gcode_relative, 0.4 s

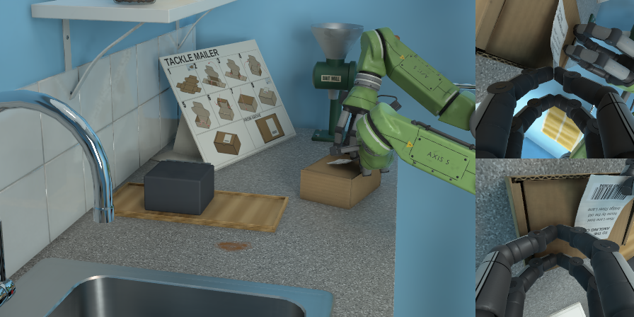R 462 -144 79, 12 39 -91, 13 91 40, 0, tips 19 -3 144, 18 7 147, -18 6 147, -18 -4 146. L 393 -64 100, 25 -85 -47, 31 -39 86, 0, tips 18 4 146, 18 -7 146, -18 -5 147, -18 5 147. Base. Camera 103 1333 532, 38 -88 -30, -92 -40 1

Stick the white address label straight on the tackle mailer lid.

T2 G91 G1 X4.4 Y-1.6 Z6.6
